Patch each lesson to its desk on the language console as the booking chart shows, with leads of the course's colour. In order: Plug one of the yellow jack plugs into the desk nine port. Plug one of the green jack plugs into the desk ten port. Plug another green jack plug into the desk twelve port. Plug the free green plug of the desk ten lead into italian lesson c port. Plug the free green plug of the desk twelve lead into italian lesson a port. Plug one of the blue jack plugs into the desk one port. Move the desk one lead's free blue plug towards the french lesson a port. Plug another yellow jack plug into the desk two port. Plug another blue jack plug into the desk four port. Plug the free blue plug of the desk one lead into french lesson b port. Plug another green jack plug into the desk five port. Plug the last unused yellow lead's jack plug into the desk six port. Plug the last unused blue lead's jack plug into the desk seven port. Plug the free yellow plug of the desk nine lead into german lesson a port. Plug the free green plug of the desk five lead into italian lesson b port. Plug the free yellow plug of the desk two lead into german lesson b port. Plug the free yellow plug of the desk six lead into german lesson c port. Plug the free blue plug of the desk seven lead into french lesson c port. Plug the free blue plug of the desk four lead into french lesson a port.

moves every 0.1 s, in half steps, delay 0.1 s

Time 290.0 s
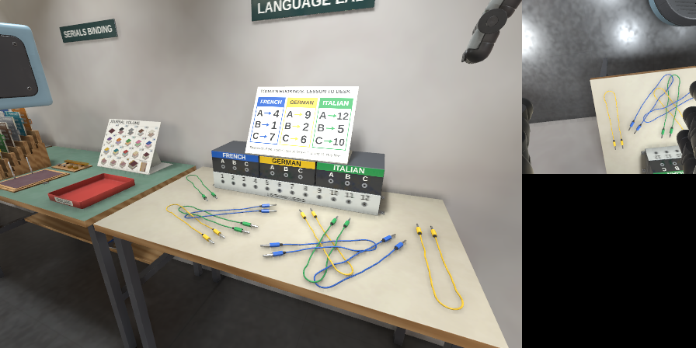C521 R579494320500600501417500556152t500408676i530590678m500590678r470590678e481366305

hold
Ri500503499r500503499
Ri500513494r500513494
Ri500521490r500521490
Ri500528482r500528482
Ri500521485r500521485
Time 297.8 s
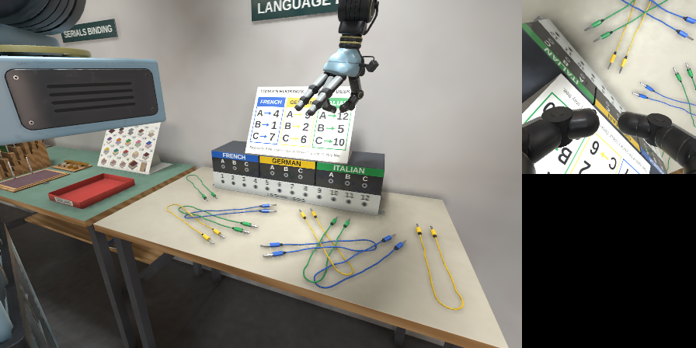C521 R558531456491599509411496455017t500479658i530625657m500519660r470625657e519390369

R500554500e504548501
R500548500e502544501
R500542500e500540500
R498536499e498538499
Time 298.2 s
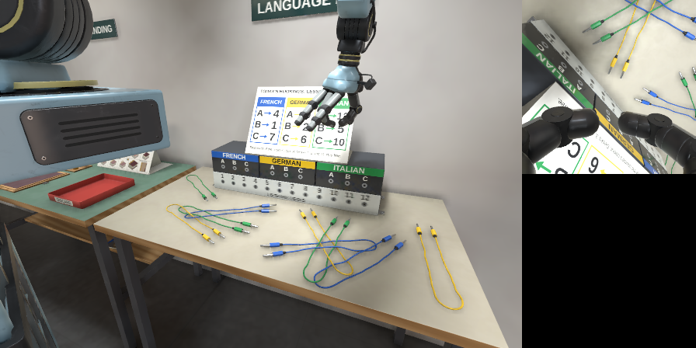C521 R558541456491599509411496455017t500479658i530625657m500519660r470625657e520400370

R498538499e498538499
R500542500e500540500
R500540500e500540500
R500538500e498540499
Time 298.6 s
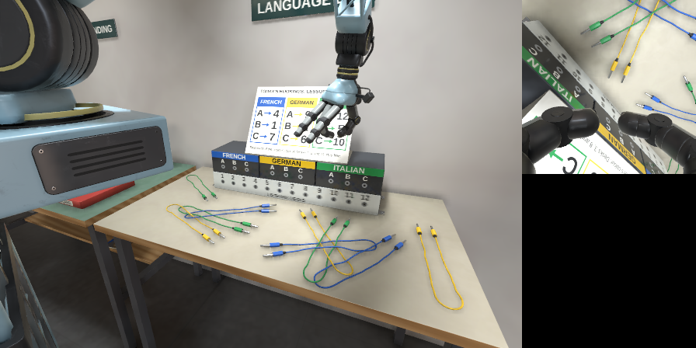C521 R558550456491599509411496455017t500479658i530625657m500519660r470625657e520408370

R500540500e498542499
R500544500e500544500
R500544500e501542498
R500540500e501540498
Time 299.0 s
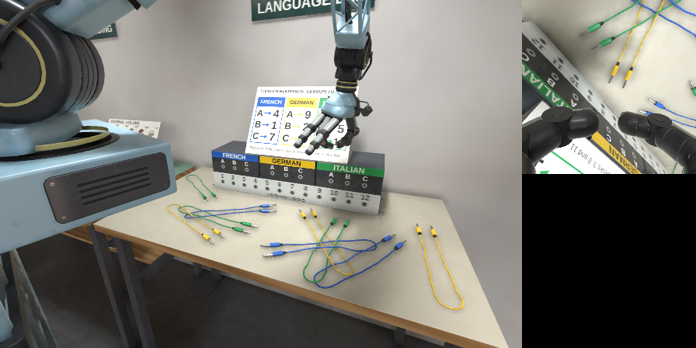C521 R558559456491599509411496455017t500479658i530625657m500519660r470625657e520418370

R500538500e500540500
R500540500e498540499
R500544500e500542500
R500542500e500542500
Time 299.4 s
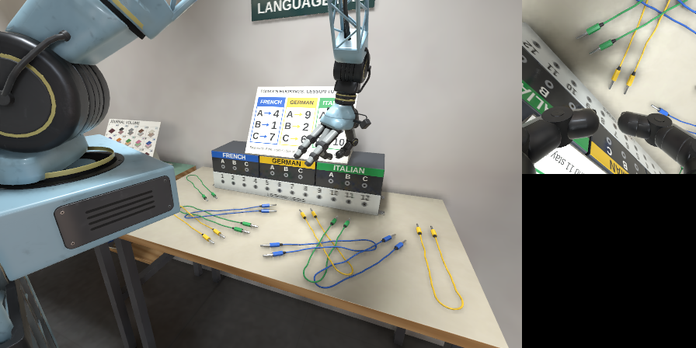C521 R558568456491599509411496455017t500479658i530625657m500519660r470625657e520426370

R500540500e499540498
R498540499e498542499
R498544499e500542500
R500542500e500540500
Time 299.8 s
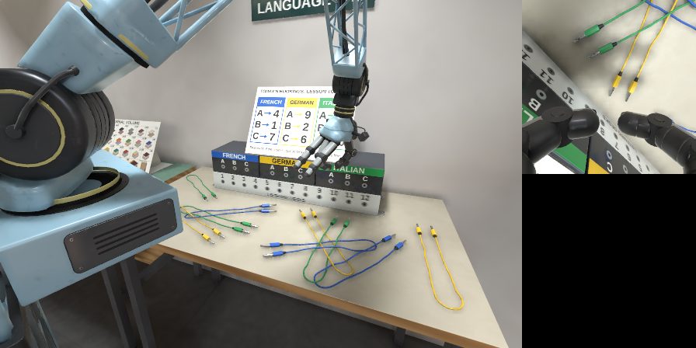C521 R558577456491599509411496455017t500479658i530625657m500519660r470625657e520435369

R502540499e500540500
R501540498e500542500
R500540500e501542498
R500540500e500540500
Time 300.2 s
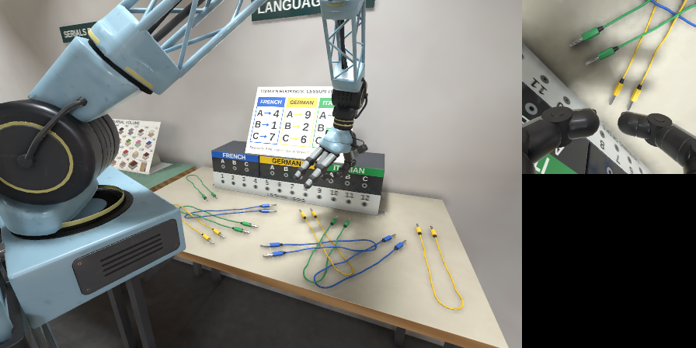C521 R558586455491599509411496455017t500479658i530625657m500519660r470625657e520444370

R500538500e498538499
R498542499e500540500
R500540500e500540500
R500540500e500540500
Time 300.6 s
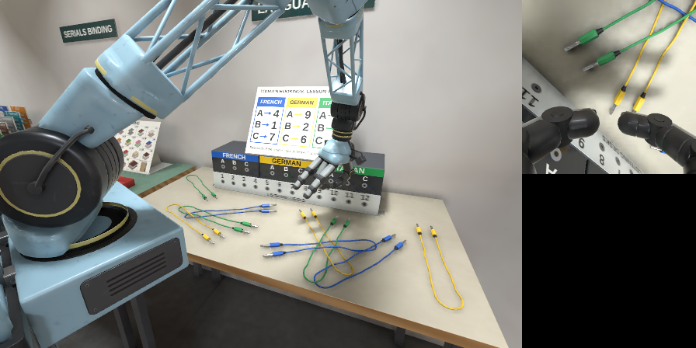C521 R558595455491599509411496455017t500479658i530625657m500519660r470625657e520453369

R500538500e500540500
R500538500e500540500
R500534500e499538498
R500528500e495534496
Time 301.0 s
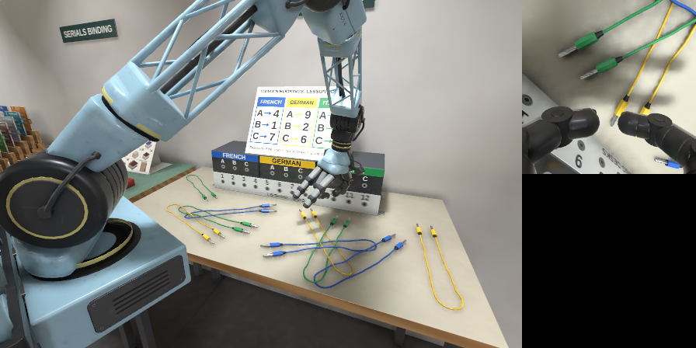C521 R558603455491599509411496455017t500479658i530625657m500519660r470625657e520462369

R500520500e496524499
R500512500e498514499
hold
hold
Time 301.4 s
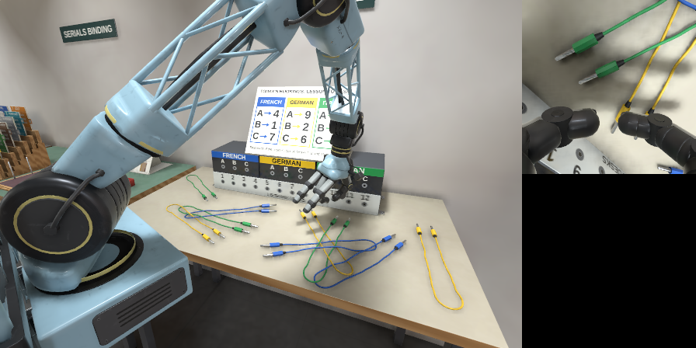C521 R558606455491599509411496455017t500479658i530625657m500519660r470625657e519467369

hold
hold
R489518501
R476534504
R465546505500498500500
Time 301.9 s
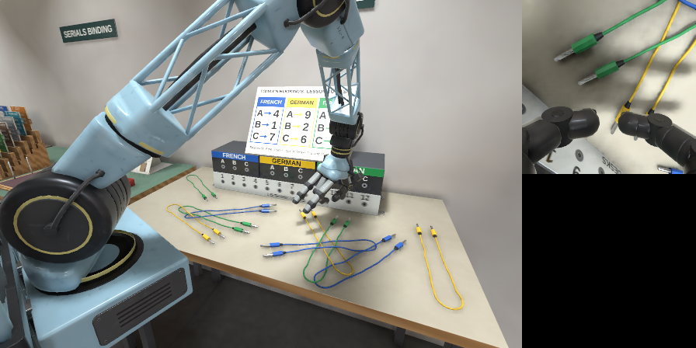C521 R557608456491599509411496455017t500479658i530625657m500519660r470625657e519467369

R463546506
R465544505
R476540505
R485534502500498500500
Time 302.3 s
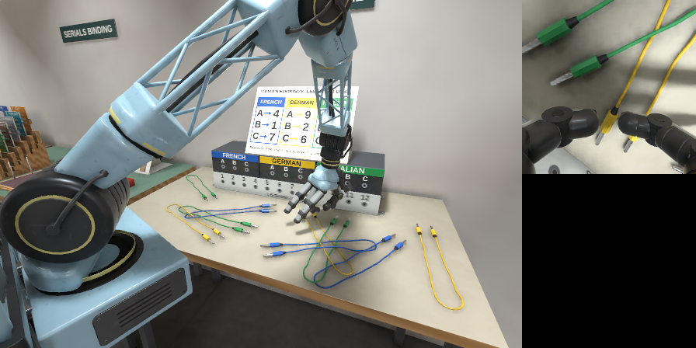C521 R550617457491599509411496455017t500479658i530625657m500519660r470625657e520470373

R494526500
R498516499
R500510500
hold
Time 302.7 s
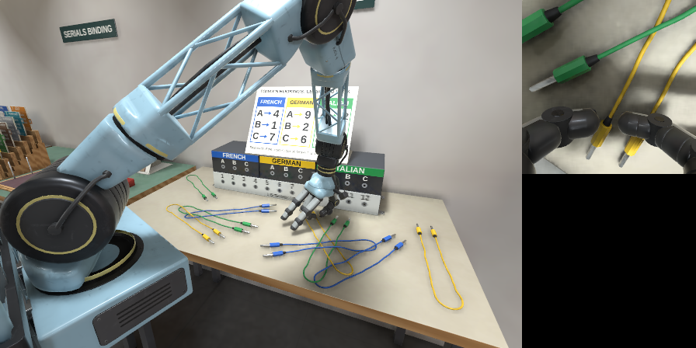C521 R548623457491599509411496454017t500479658i530625657m500519660r470625657e521472376

R500502500
hold
hold
R500502500
R500504500
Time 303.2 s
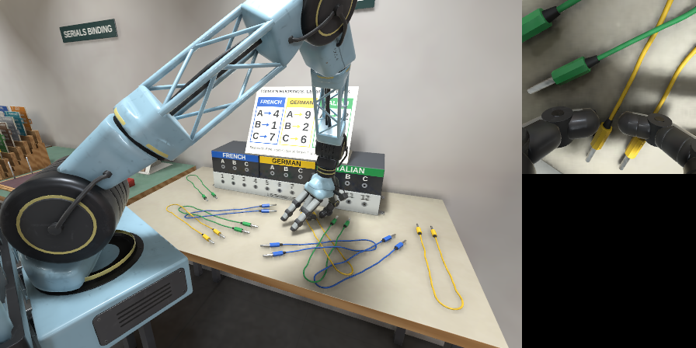C521 R548624457491599509411496454017t500479658i530625657m500519660r470625657e522473376

R500506500
R500506500
R500504500
R500504500
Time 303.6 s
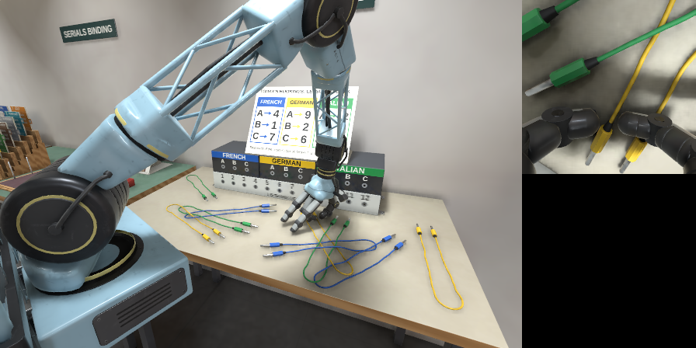C521 R548625457491599509411496454017t500479658i530625657m500519660r470625657e522473376

R500506500
R500506500
R500500500
hold
Rt500500501
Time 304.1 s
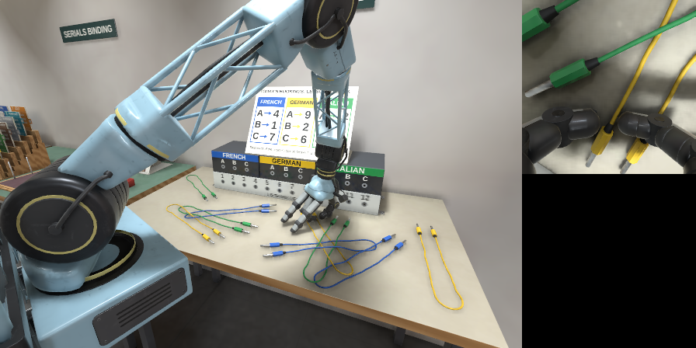C521 R548625457491599509411496454016t500479658i530625657m500519660r470625657e522474376

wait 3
R498502499
R498504499
hold
hold
R496504505t500503500m500497500
R493504510t500504500m500495500
hold
R497502503t500503501m500495500
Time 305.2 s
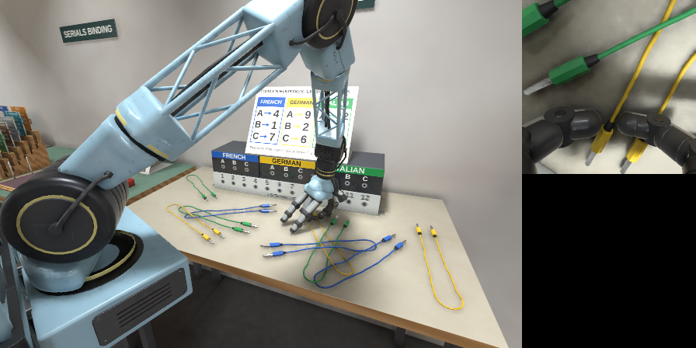C521 R547626458491599509411496454012t500481657i530625657m500516660r470625657e522474377

Rt500503501m500496500
R499500502t500498501m500495501
Rt500499500m500499500
R500496500t500504498i500497503m500492496r500497503
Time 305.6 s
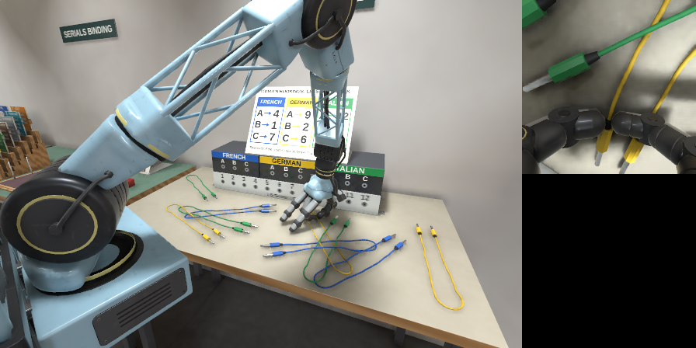C521 R547625458491599509411496454005t500484658i530625657m500512660r470625657e522474377

R500492500t500511495i500493506m500484490r500493506
R500484500t500515492m500479486
R500478500t500513493i500493506m500482489r500493506
R500476500t500509495i500492506m500487492r500492506
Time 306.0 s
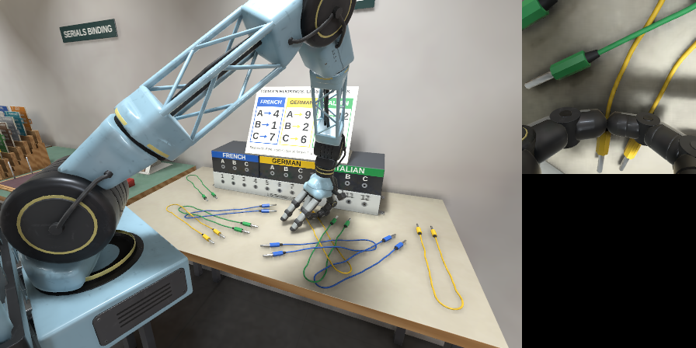C521 R547624458491599509411496454000t500486657i530620661m500508659r470620661e521473377

R499484502t500506497i500492506m500491495r500492506
Rt500506497i500492506r500492506
Ri500492505r500492505
Ri500493505m500490495r500493505
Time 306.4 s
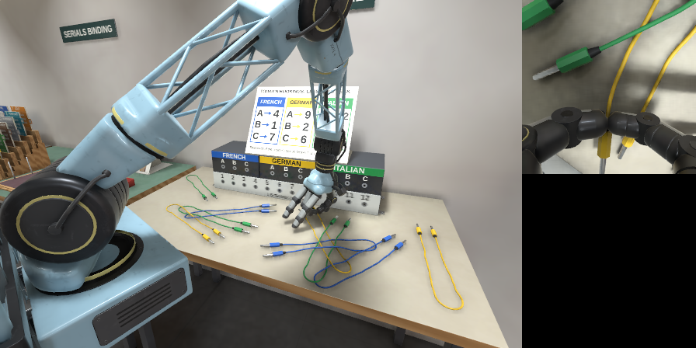C521 R547620459491599509411496454000t500487657i530612668m500508659r470612668e520471376

Ri500497502r500497502
Ri500497502r500497502
Ri500501499r500501499
Rt500505498i500503498m500493496r500503498
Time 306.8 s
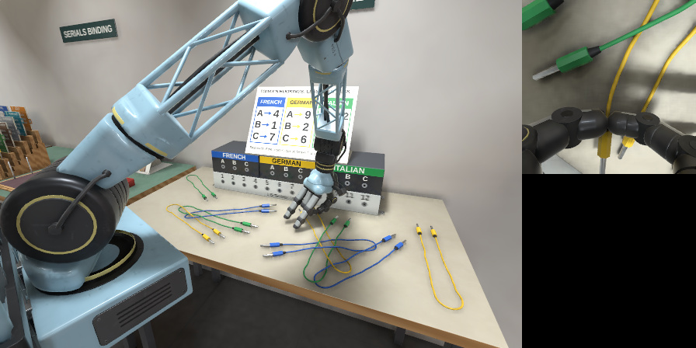C521 R547620459491599509411496454000t500487657i530605672m500508659r470605672e520471376

Rt500503499i500509494m500496498r500509494
Ri500511493r500511493
Rt500504498m500494497
hold
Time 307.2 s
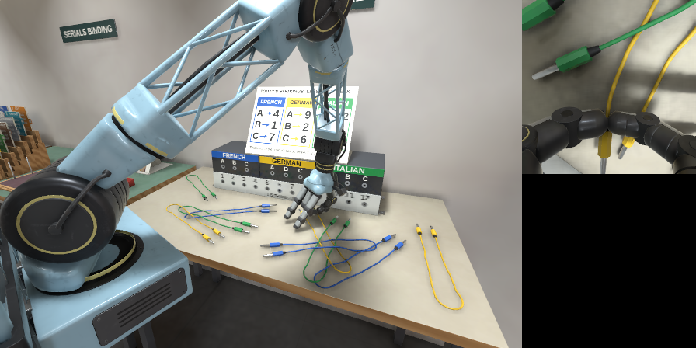C521 R547620459491599509411496454000t500487658i530608670m500508660r470608670e520471376

R501488496500502500500t500505497m500493496
R502464492500504500500
R500444485495516503500t500506497i500498501m500491495r500498501
R496436476487536509500
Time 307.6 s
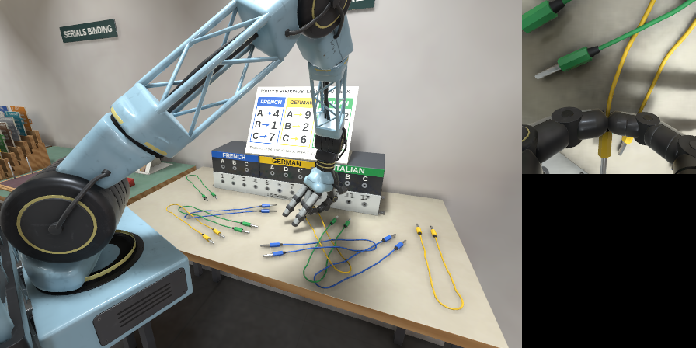C521 R547617458491599509411496455000t500487658i530613666m500508660r470613666e519469374

R493448475481552515500t500507496i500496503m500490494r500496503
R488472478478560519500i500494504m500489494r500494504
R485496485479562523500t500507496i500495503m500488493r500495503
R489512495482562526500t500508496i500500499m500487493r500500499
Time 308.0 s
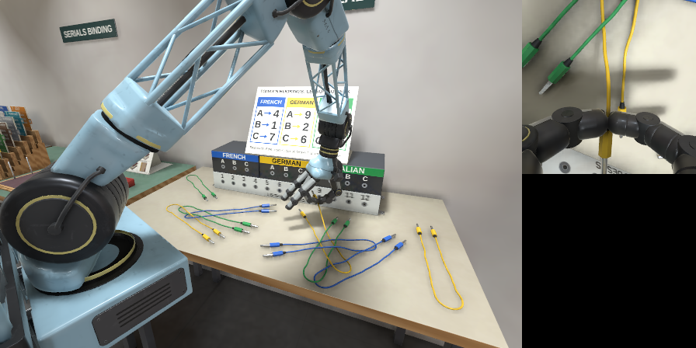C521 R546607453484599502402484489000t500487658i530610669m500508660r470610669e514463375

R497522510486558525500t500508495i500501499m500487492r500501499
R510528532492546521500t500509495i500499500m500486492r500499500
R514526544496532515500t500510494i500496502m500485490r500496502
R516520540498516508500m500484490
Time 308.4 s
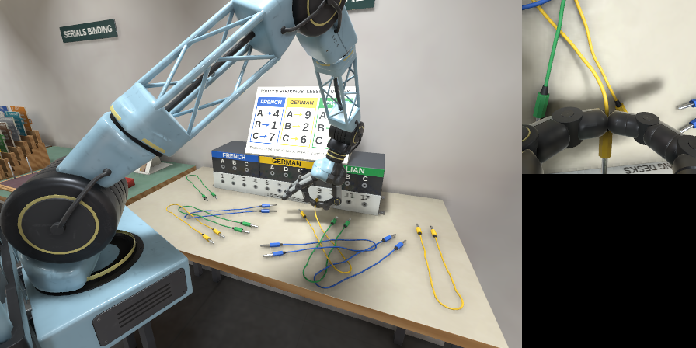C521 R545610455467595502410468531000t500487658i530608670m500508660r470608670e519471379

R513512529t500510494i500497501r500497501
R506506514t500511493i500498501m500483489r500498501
Rt500510495i500495503m500485491r500495503
Rt500507496i500494503m500489493r500494503
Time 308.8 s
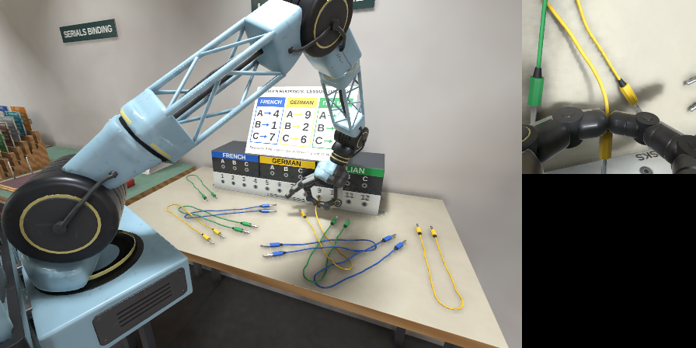C521 R547613462464593503414466538000t500488658i530603672m500508660r470603672e522477383

Ri500493504r500493504
R499500504
R495508511500502500500i500497502r500497502
R492516521
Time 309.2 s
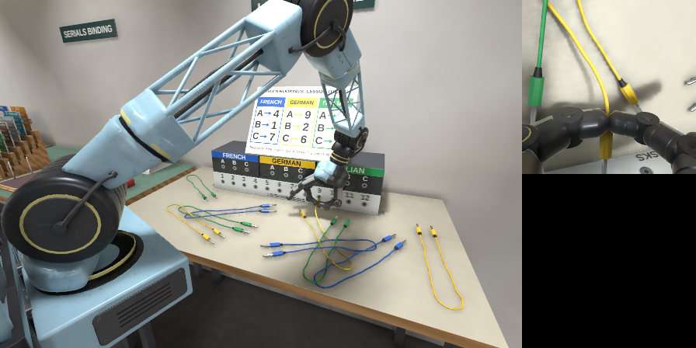C521 R547613462464593504414466538000t500488658i530597675m500508660r470597675e522477383

R495516524500502500500
R500510523
R504508524
R505508524502500499500
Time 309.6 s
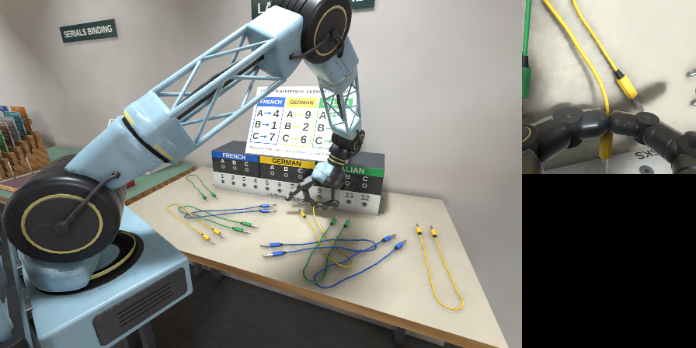C521 R546616466464593504415466539000t500488658i530595676m500508660r470595676e523480386

R506500514512500493500
R505488504524502488500
R503486497531502488500t500508495m500487492
R502492499530500490500t500510494m500485491
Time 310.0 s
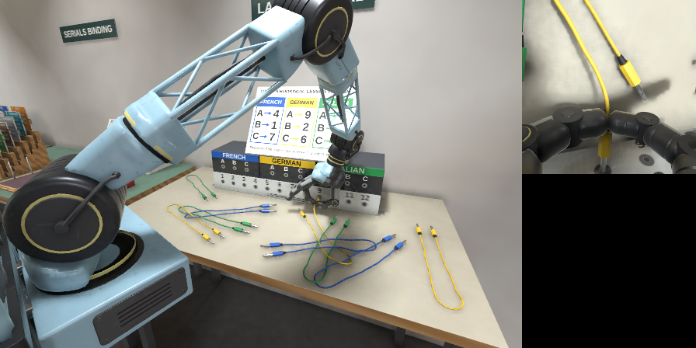C521 R547617470468594512413466537000t500488658i530595676m500508660r470595676e523479384

R503494503519500493500t500511493m500483489
R503494505t500513492m500481487
R502498507t500514490m500478485
Rt500516489m500476483
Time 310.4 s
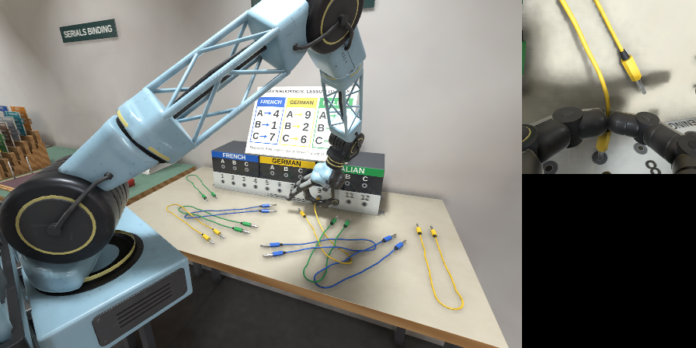C521 R548616470473593524412466532000t500487659i530595676m500508661r470595676e524476376

Ri500499500r500499500
hold
R501498502
R500498500
R501498498
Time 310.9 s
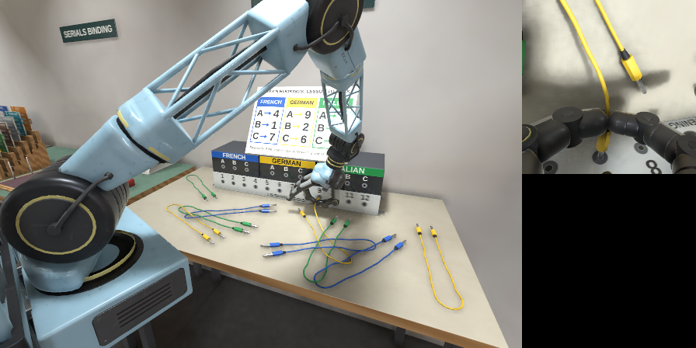C521 R548616470473593524412466532000t500487659i530594677m500508661r470594677e524476376

hold
hold
R499498502
R507498512
R515498527
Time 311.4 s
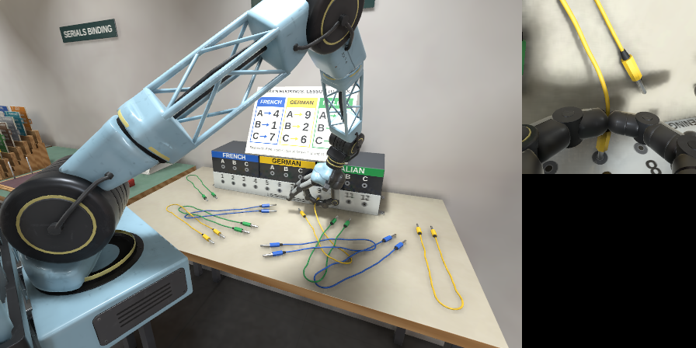C521 R548616470473593524412466532000t500487659i530594677m500508661r470594677e524476376

R519498535
R517496534
R510496524
R508494517
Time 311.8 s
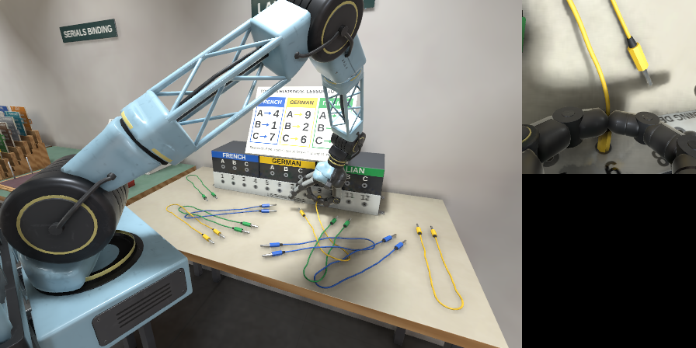C521 R550616474473593524412466532000t500487659i530594677m500508661r470594677e525479379

hold
hold
R503494505
R499494496
R497494495
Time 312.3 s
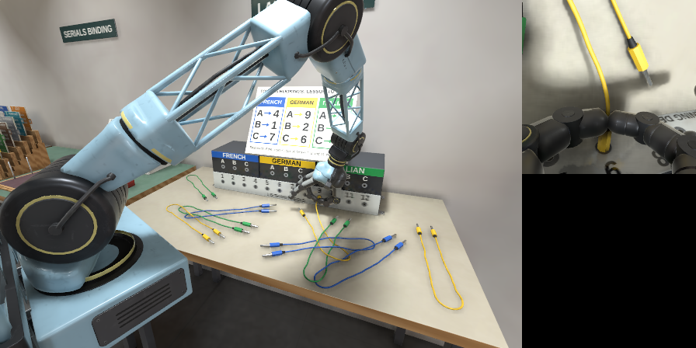C521 R550616474473593524412466533000t500487659i530594677m500508661r470594677e525479379

hold
R499496498
hold
Ri500501500m500476483r500501500
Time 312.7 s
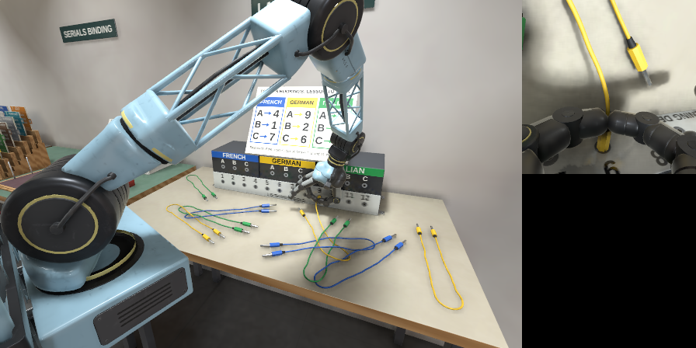C521 R550616474473593524412466532000t500487659i530594677m500508661r470594677e525478378

Rt500511492i500508496m500484488r500508496
R501496498t500500496i500517491m500498495r500517491
R499496496t500493499i500523486m500509499r500523486
R497492489t500492499i500516490m500511499r500516490
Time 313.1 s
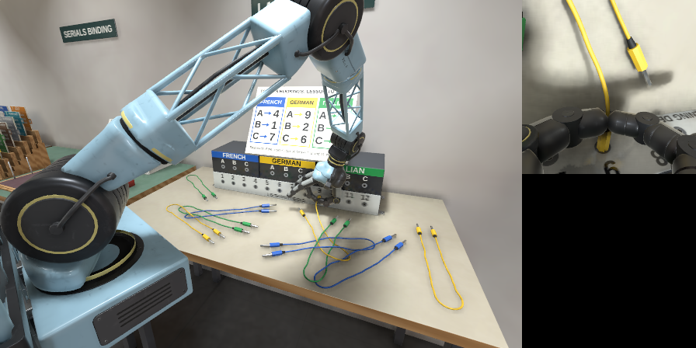C521 R550616474473593524412466532000t500486659i530605671m500508660r470605671e525478378

R497480474t500492500i500515489m500512501r500515489
R499466460t500496500i500510492m500506501r500510492
R508448442497500495500m500502500
R517438426496498493500m500499500e460436457
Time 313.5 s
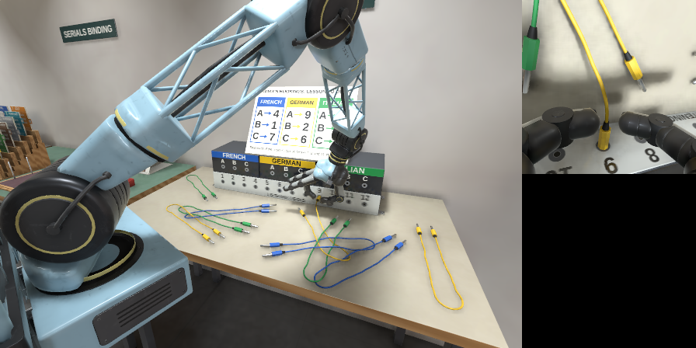C521 R550610467474593525411467532017t500479658i530623659m500519660r470623659e523474374

R529438421495498488500
R542444420494496486500
R556456422490496483500
R562474430490498483500
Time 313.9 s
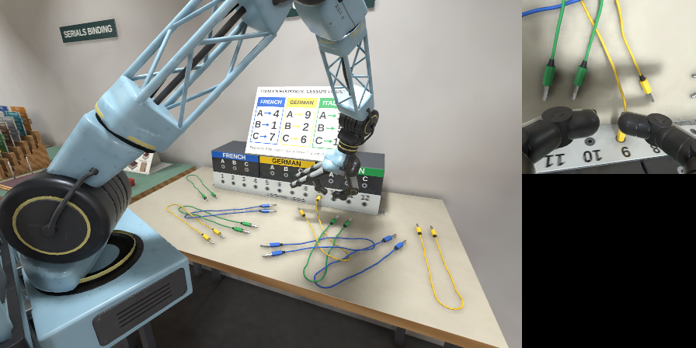C521 R558598451483596521408477531016t500479658i530625657m500519660r470625657e515461365

R556508451492498485500
R543538473493498488500
R527548493495498490500
R512540503
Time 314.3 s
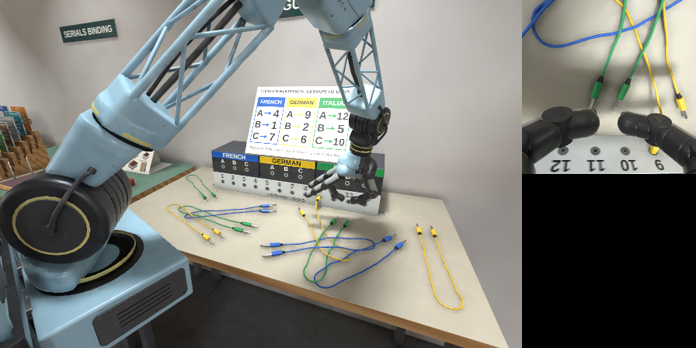C521 R568601441493598516406488531016t500479658i530625657m500518660r470625657e513459363

R503522505
hold
R500500500
hold
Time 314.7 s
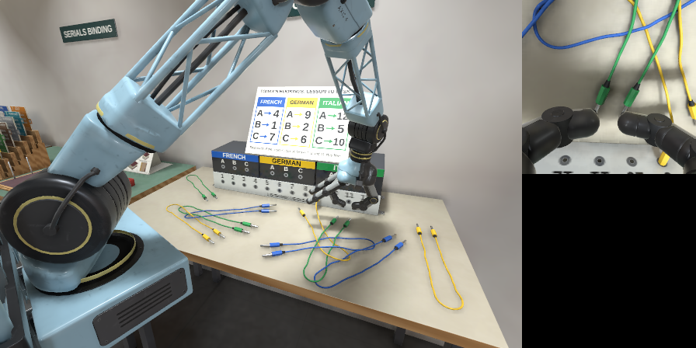C521 R569605442494599515405490531016t500479658i530625657m500518660r470625657e515462365

R500504500
R498518501
R498538501500498500500
R498554501499494502500
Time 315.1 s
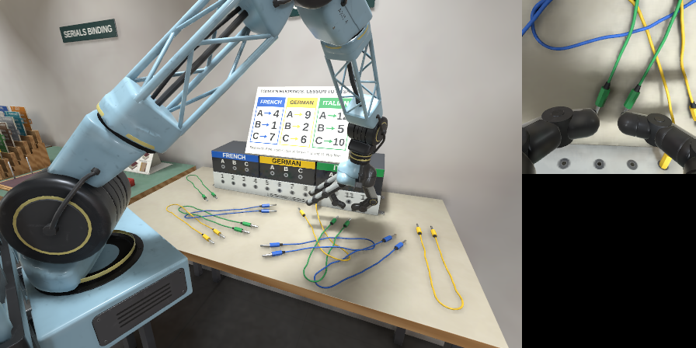C521 R569607442494599515405490531016t500479658i530625657m500518660r470625657e515462366

R496560501499494502500
R496556501500496500500
R495548503
R498536501
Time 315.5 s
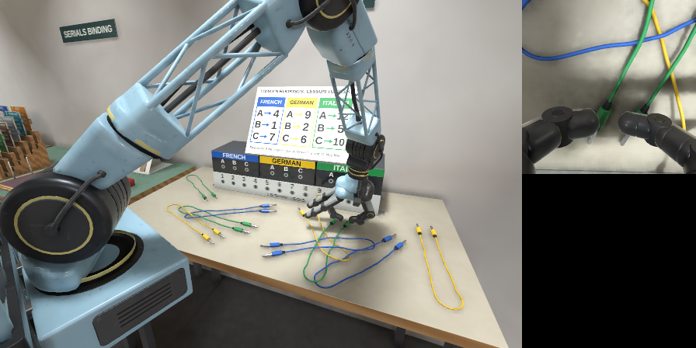C521 R568620442493599514404489527016t500479658i530625657m500518660r470625657e521469368

R498526499
R500516500
R500510500
hold
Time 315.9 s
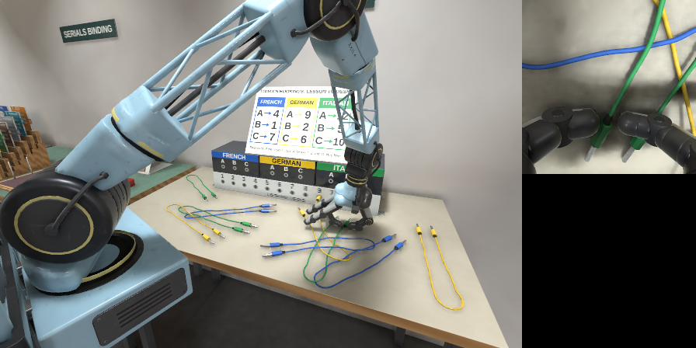C521 R568625442493599514404489527016t500479658i530625657m500518660r470625657e523473370

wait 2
Rt500503500m500497500
R501502498t500504500m500495500
Rt500504500
Rt500504500m500495500
Rt500503501m500495500
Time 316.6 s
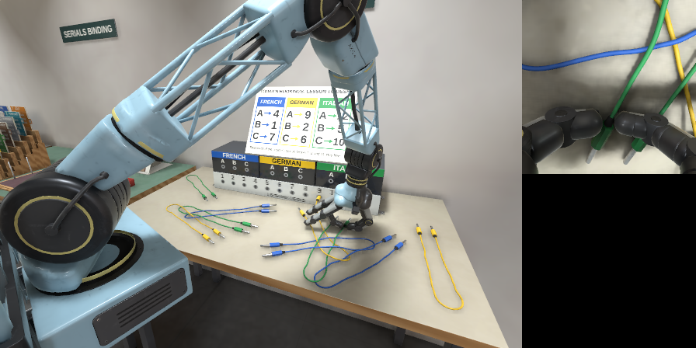C521 R568625442493599514404489527009t500482657i530625657m500515660r470625657e523473370

R498500499t500498501m500499500
R498498499t500503498i500498502m500492495r500498502
R500496500t500508494i500495505m500485490r500495505
R500490500t500515492i500491508m500478486r500491508
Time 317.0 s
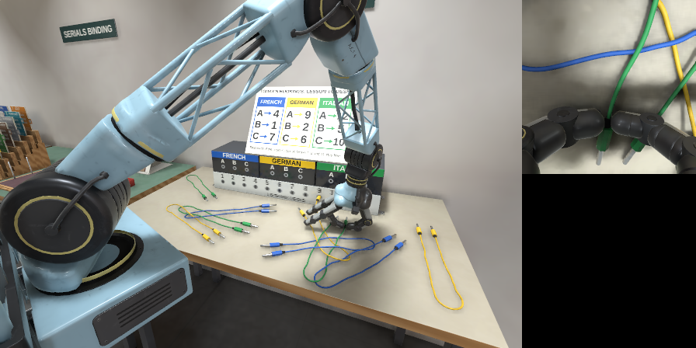C521 R568625442493599514404489527005t500483658i530624657m500511660r470624657e523473370

R500482500t500512494i500491507m500484491r500491507
R497466497t500508496i500492506m500488494r500492506
R491450493499500504500t500505498i500492506m500492496r500492506
R476436495494504513500i500492505m500491496r500492505
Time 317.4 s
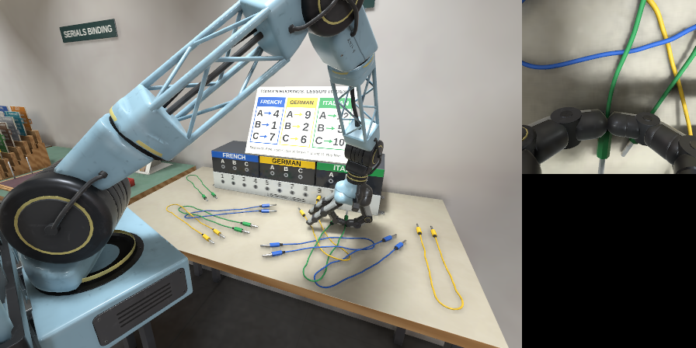C521 R568621442493599514404489527000t500486656i530614665m500508658r470614665e522470369

R461436505489506524500t500506497i500492505m500490495r500492505
R449468531484508533500t500508496m500488493
R450506557483510537500t500510495i500494504m500485491r500494504
R472528567487508532500t500511494i500494503m500483489r500494503
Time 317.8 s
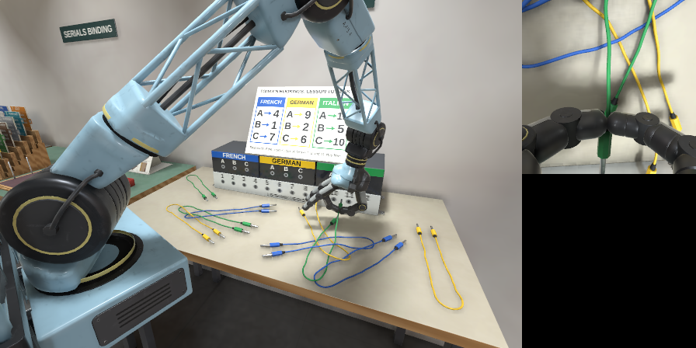C521 R560609444479597509408478532000t500486657i530606671m500508659r470606671e519467369

R498528566493506519500t500513493m500481488
R510522553497504510500t500514492i500498501m500478486r500498501
R510516538t500513493i500497501m500480487r500497501
R507508519t500510495i500495502m500484491r500495502
